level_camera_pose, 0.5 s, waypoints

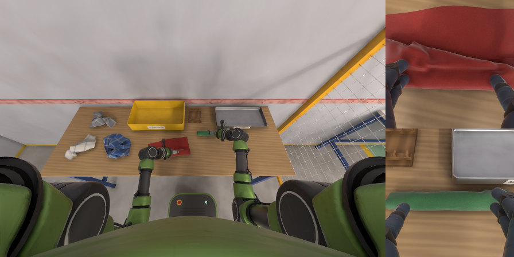R 181 782 468, 1 77 64, 99 -7 7, 118, tips 0 -68 146, 12 67 147, -12 67 147. L -173 840 327, -7 93 37, 100 4 8, 118, tips 0 68 145, 12 -67 147, -12 -67 147. Base. Head 0 58. Camera 881, 0 85 53, 100 0 0
R545695367501577564599493507118t500500500i500500500m500500500 L457710332493593537600504508118t500500500i500500500m500500500 B500500500 E500500

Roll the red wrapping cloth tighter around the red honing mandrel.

Rt500500501i500500499 L457711331493593537600504508117t500499501i500501500m500501500
